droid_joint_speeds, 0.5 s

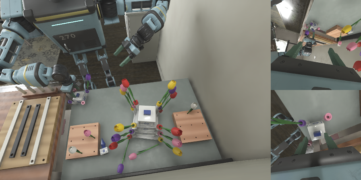R joints 96 32 -94 117 -109 85 16, 387 -101 109, -1 0 -100, 94 -35 -1, 55. L joints 104 88 -84 131 129 -47 -56, 373 228 307, 14 -81 -57, 99 17 1, 90. Torso joints 432. Base. Camera 937 193 853, -52 11 -85, 26 96 -3

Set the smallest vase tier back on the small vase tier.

[-0.02, -0.02, -0.03, -0.05, -0.03, -0.04, -0.01, 0.52, 0.00, 0.00, 0.00, 0.00, 0.00, 0.00, 0.00, 0.18, -0.001, 0.000, 0.000, 0.000]
